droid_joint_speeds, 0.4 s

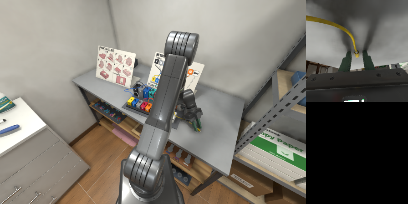R joints 31 51 102 -40 56 -28, 307 -349 16, -54 -30 -78, 48 -88 0, 28. Torso joints 427. Base. Head -7 44. Camera -87 -11 672, 71 -8 -70, -12 -99 0

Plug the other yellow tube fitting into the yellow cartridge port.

[0.00, 0.00, 0.00, 0.00, 0.00, -0.02, 1.00, 0.000, 0.000, 0.000, 0.000, 0.00, 0.00]
